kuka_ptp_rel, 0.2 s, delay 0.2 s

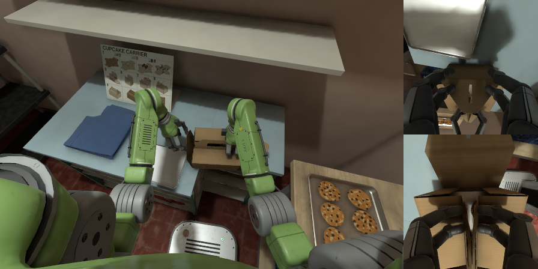R joints -18 -12 64 58 127 138 -40, 485 -67 87, 3 0 -100, -100 -9 -3, 21, tips 18 -19 130, 18 18 129, -18 18 129, -18 -18 130. L joints 6 -25 77 58 146 142 -49, 468 152 119, 2 -34 -94, 100 8 0, 60, tips 18 38 147, 18 -38 147, -18 -38 147, -18 37 147. Torso joints 765. Base. Head 8 57. Camera 102 11 758, 54 8 -84, 14 -99 0

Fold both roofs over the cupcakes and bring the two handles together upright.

R: PTP_REL {A1 0.25, A2 1.63, A3 0.52, A4 -3.06, A5 -1.10, A6 2.06, A7 -1.59}
R: GRIP(0.3)
R: SET_thumb({thumb_x 0.0, thumb_y 3.5, thumb_z -0.2})
R: SET_index({index_x 0.0, index_y -2.0, index_z 0.0})
R: SET_middle({middle_x 0.0, middle_y -2.1, middle_z 0.0})
R: SET_ring({ring_x 0.0, ring_y 1.8, ring_z -0.2})
L: GRIP(60.0)
